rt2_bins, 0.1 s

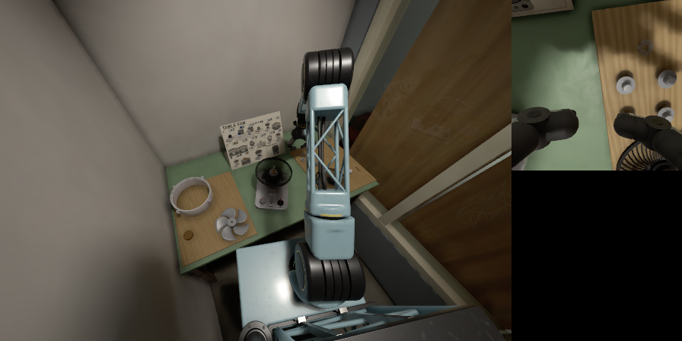R 764 -214 918, -1 -6 -100, 8 -99 6, 31, tips 0 -28 158, 30 125 157, 0 26 160, -30 125 157. Base. Camera 15 191 1700, 61 -10 -78, -16 -99 0

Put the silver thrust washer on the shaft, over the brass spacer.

0 140 113 119 130 128 121 204 128 128 128 128 128 128 128 128 128 128 128 128 128 128 128
